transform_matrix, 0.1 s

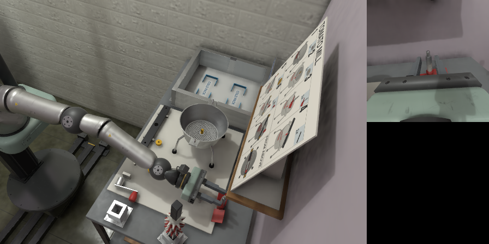R 1001 -20 83, 100 -2 -8, -2 -100 0, 34. Base. Camera 966 -422 918, -18 60 -78, 93 37 7
matrix: 0.077 -0.023 0.997 1.001 -0.003 -1.000 -0.023 -0.020 0.997 -0.001 -0.077 0.083; gripper: 0.034
base: 0.000 0.000 0.000

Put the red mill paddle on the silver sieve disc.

matrix: 0.072 -0.023 0.997 1.004 -0.004 -1.000 -0.023 -0.022 0.997 -0.002 -0.072 0.083
